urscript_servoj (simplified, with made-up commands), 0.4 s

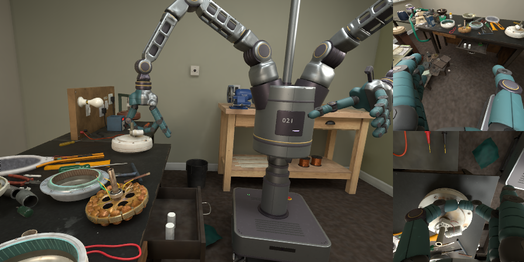R joints 61 34 -5 98 -12 30 -158, 308 -797 215, -1 0 -100, -22 98 0, 0, tips 0 -15 209, 37 134 229, 0 12 211, -37 134 229. L joints 25 37 1 135 -81 -46 84, 593 68 388, 49 -76 -43, -85 -52 -3, 202, tips 0 120 232, 37 -117 234, 0 -117 234, -37 -117 234. Torso joints 156. Camera 1490 -345 496, -97 -13 -21, -14 99 4
right: servoj([1.0667, 0.5990, -0.0920, 1.7150, -0.2091, 0.5203, -2.7550])
right: rq_move(255)
right: set_thumb([0.000, -0.015, 0.209])
right: set_index([0.037, 0.134, 0.229])
right: set_middle([0.000, 0.012, 0.211])
right: set_ring([-0.037, 0.134, 0.229])
left: servoj([0.4339, 0.6529, 0.0161, 2.3509, -1.4059, -0.8059, 1.4625])
left: rq_move(0)
left: set_thumb([0.000, 0.120, 0.232])
left: set_index([0.037, -0.117, 0.234])
left: set_middle([0.000, -0.117, 0.234])
left: set_ring([-0.037, -0.117, 0.234])
set_torso([0.156])

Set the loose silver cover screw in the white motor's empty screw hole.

right: servoj([1.0780, 0.6108, -0.0844, 1.7133, -0.2156, 0.5015, -2.7521])
right: set_thumb([0.000, -0.012, 0.206])
right: set_index([0.037, 0.142, 0.223])
right: set_middle([0.000, 0.005, 0.207])
right: set_ring([-0.037, 0.142, 0.223])
left: servoj([0.4352, 0.6544, 0.0155, 2.3511, -1.4067, -0.8075, 1.4604])
